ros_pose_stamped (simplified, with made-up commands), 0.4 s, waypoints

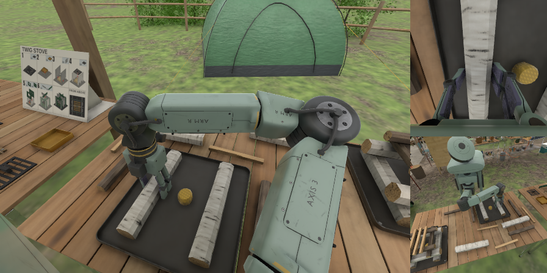R 411 310 31, 0 0 -100, 20 -98 0, 56. Base. Camera 230 42 458, 67 38 -64, 49 -87 0
pose: {position: {x: 0.4114, y: 0.3104, z: 0.0305}, orientation: {x: 0.995, y: 0.100, z: -0.001, w: 0.000}}
gripper: {position: 0.0557}
base: {forward: 0.0000, left: 0.0000, turn_left: 0.000}

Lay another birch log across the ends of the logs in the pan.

pose: {position: {x: 0.4131, y: 0.3091, z: 0.0661}, orientation: {x: 0.995, y: 0.100, z: -0.001, w: 0.001}}
base: {forward: -0.0001, left: -0.0001, turn_left: 0.000}
